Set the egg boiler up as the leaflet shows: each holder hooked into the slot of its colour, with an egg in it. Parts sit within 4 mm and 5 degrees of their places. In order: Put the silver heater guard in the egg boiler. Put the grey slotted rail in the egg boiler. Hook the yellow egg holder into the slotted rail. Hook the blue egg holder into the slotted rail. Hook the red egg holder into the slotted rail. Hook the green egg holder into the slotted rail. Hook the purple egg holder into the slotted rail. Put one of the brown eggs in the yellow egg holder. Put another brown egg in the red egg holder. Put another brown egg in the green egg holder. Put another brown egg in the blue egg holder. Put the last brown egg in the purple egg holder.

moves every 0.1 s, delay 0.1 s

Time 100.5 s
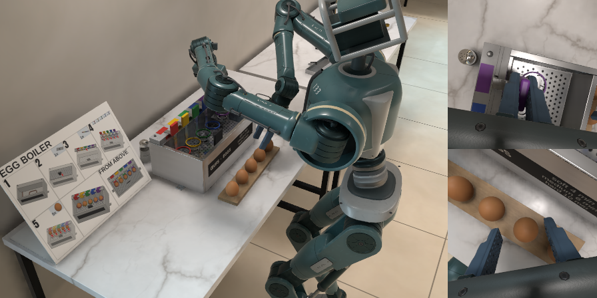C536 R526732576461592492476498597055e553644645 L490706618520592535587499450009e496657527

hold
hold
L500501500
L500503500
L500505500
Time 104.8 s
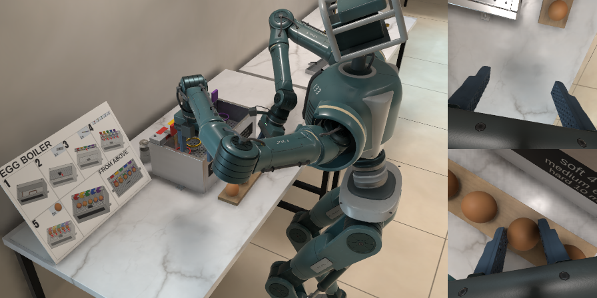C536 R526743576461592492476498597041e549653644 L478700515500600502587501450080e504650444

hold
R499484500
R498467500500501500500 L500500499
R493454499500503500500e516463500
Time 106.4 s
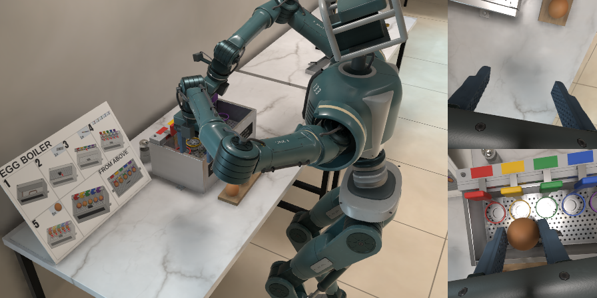C536 R476695573466592520548498588041e543631618 L478700514500600501587500450080e504650444

R486543500500506501500
R493550502
R495548503
R496540503
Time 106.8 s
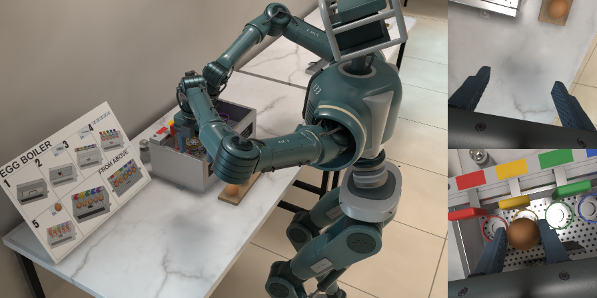C536 R472714574466592522552499585041e538640615 L478700514500600502587500450080e504650444

R496531503
R496520502
R497512502
R499505501
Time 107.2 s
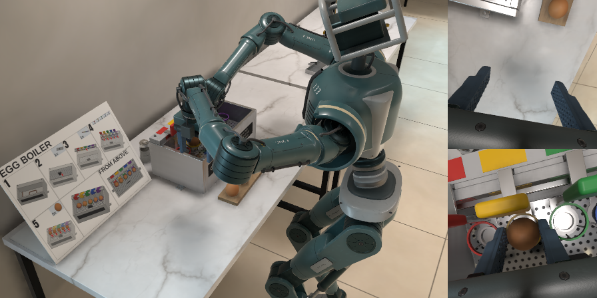C536 R470724575466591522552499585041e536646614 L478700514500600502587500450080e504650444

hold
hold
R500502500
R500505500
R500506500
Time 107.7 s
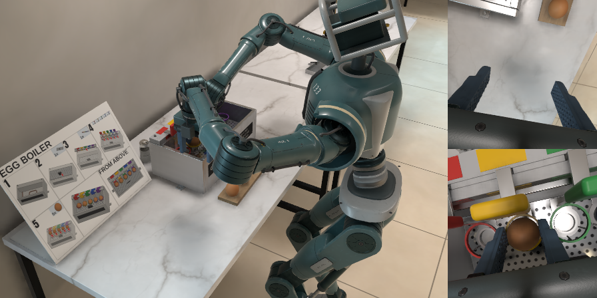C536 R470725575466591522552499585041e535646614 L478700514500600502587500450080e504650444

R500505500
R500503500
R500502500
hold
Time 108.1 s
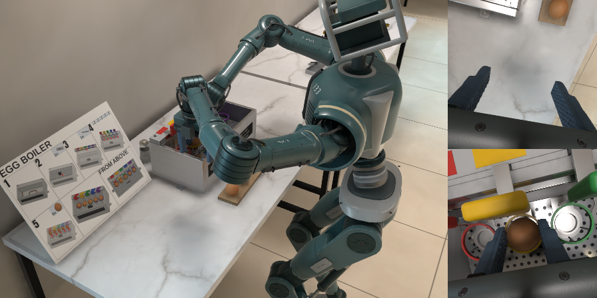C536 R470727575466591522552499585041e535647614 L478700514500600502587500450080e504650444

hold
R500500500
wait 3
R500500500500500500510
R500500500500500500506
hold
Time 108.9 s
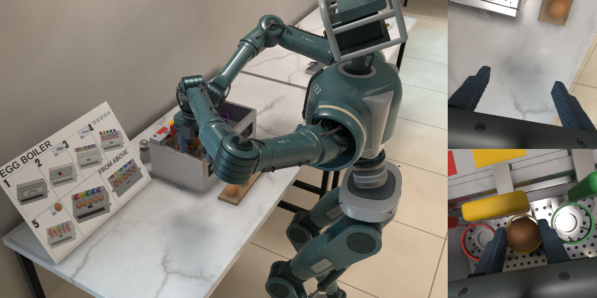C536 R470727575466591522552499585045e535647614 L478700514500600502587500450080e504650444

hold
hold
hold
R504489498
R509477498500500500533
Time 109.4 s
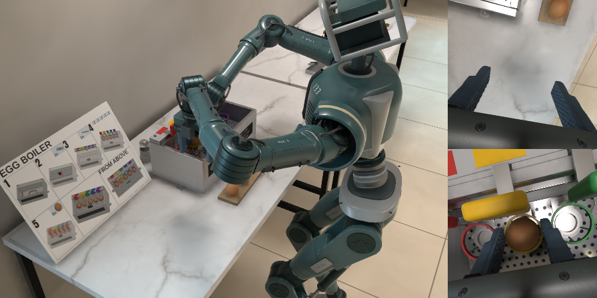C536 R470725575466591522552499585047e535646614 L478700514500600502587500450080e504650444

R515470505499500499500
R520472515499501497500
R528478528498501495500
R534484539496500494500 L502501503499501500496
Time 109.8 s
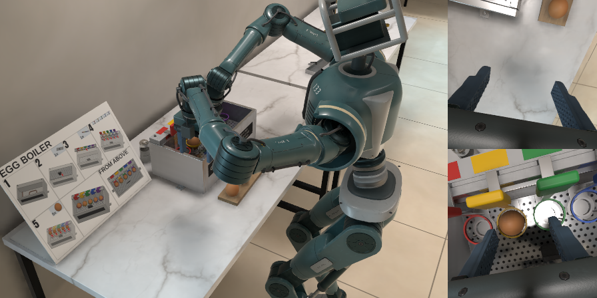C536 R477715578469593521553498585070e539640619 L478700514500600502587500450080e504650444

R539487546496500493500 L513505516498507502500
R541489548496500492500 L525509531496514503496
R541490549496500492500e542495547 L532512541495519504496
R541490550495500492500e546498544 L534514546494521505500e480484548
